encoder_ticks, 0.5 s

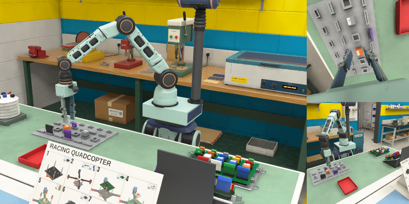R joints 42 33 -1 94 1 54 -135, 412 -356 103, -1 1 -100, 100 2 -1, 42. Torso joints 371. Base. Camera 1628 828 744, -83 -47 -32, -50 87 2
2526,2423,2032,3113,2060,2665,512,42,371,0,0,2048

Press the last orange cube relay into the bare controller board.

2542,2457,2031,3088,2059,2651,497,42,371,0,0,2048
